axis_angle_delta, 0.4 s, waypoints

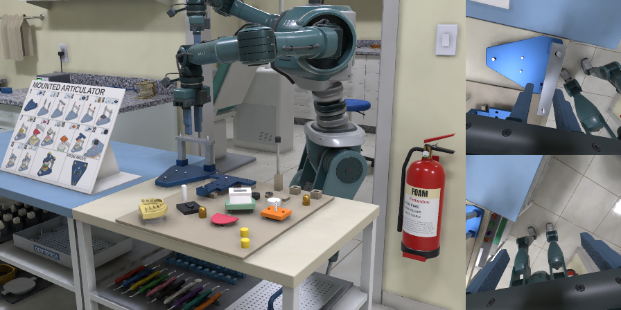R 398 -124 1191, 0 0 -100, 0 -100 0, 110. L 421 197 998, 0 1 -100, -66 -75 -1, 31. Base. Camera 416 1707 1332, -7 -96 -26, -100 8 -2

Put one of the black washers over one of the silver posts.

right position: 0.0 0.1 0.0
left position: 4.3 14.8 -2.2; rotation: 0.01 0.01 -1.00 22.2
